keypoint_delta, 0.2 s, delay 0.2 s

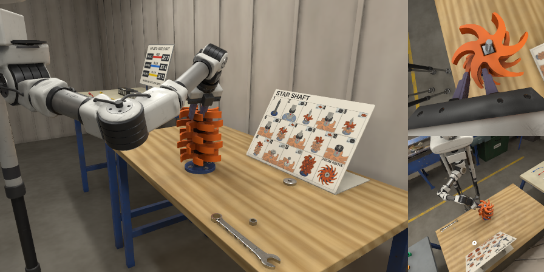R -25 227 1010, -24 85 48, 89 0 45, 29. Base. Camera 446, 0 29 96, 100 0 0

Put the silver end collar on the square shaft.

R505475485504500505505500501 B500500500
